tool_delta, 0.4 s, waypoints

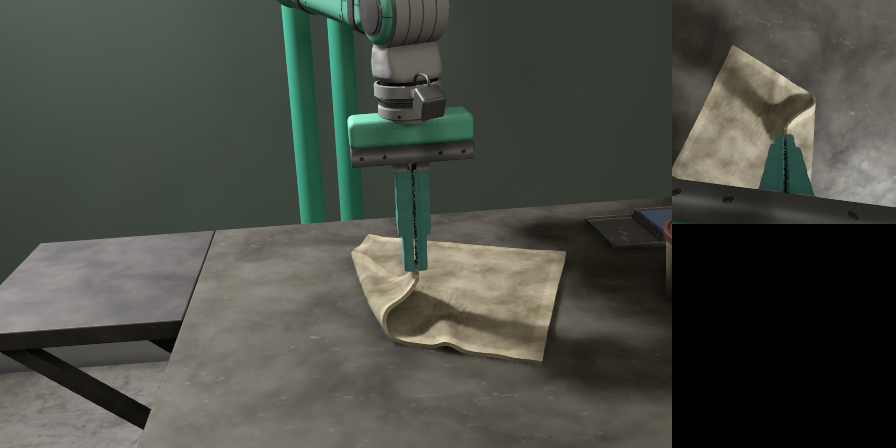R 68 324 737, 1 100 0, -100 1 -1, 3. Camera 389, -2 35 94, 100 7 0

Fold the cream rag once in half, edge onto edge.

R511575476508498479497
